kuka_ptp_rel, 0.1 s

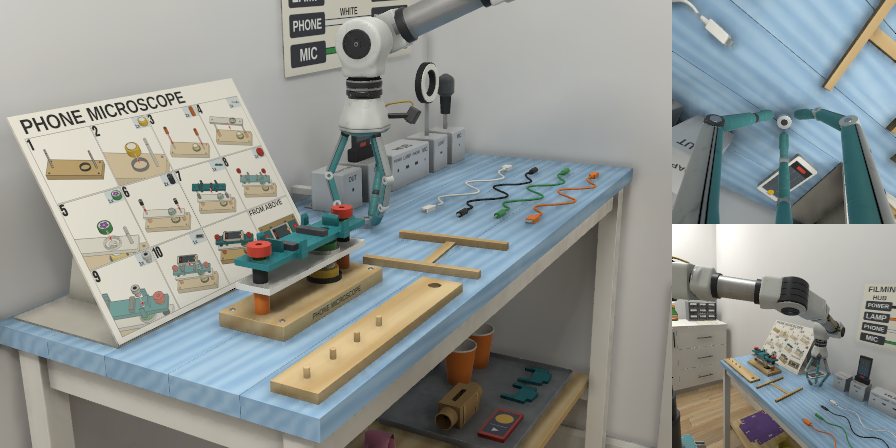R joints 92 45 -117 59 -76 66 96, 645 -361 22, 0 0 -100, -9 100 0, 36, tips 0 -25 199, 21 12 199, -21 12 200. Torso joints 340. Base. Camera -41 847 412, 50 -82 -28, -85 -52 -3

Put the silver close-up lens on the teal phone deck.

GRIP(28.3)
SET_thumb({thumb_x 0.0, thumb_y 3.0, thumb_z 0.0})
SET_index({index_x -2.0, index_y -1.0, index_z 0.0})
SET_middle({middle_x 2.0, middle_y -2.0, middle_z 0.0})
